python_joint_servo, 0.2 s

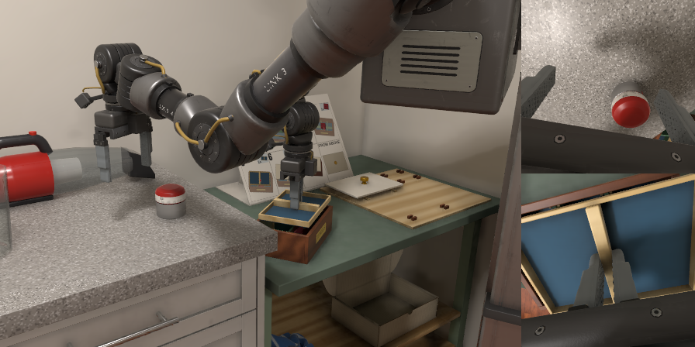R joints 65 34 -104 107 -68 -28 -24, 392 -227 875, 0 0 -100, 8 -100 0, 11. L joints 42 -12 -10 70 -5 -113 20, 626 97 1019, 0 0 -100, 0 -100 0, 110. Torso joints 905. Base. Camera -72 866 1339, 43 -84 -31, -89 -46 1
right.servo_j([1.129, 0.592, -1.817, 1.870, -1.190, -0.494, -0.423])
right.gripper.move(0.011)
left.servo_j([0.731, -0.204, -0.170, 1.215, -0.093, -1.970, 0.348])
left.gripper.move(0.110)
torso.move(0.905)
base.move(0.000, 0.000, 0.000)

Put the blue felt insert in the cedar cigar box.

right.servo_j([1.125, 0.565, -1.816, 1.864, -1.200, -0.499, -0.398])
right.gripper.move(0.000)
left.servo_j([0.731, -0.204, -0.169, 1.215, -0.093, -1.970, 0.347])
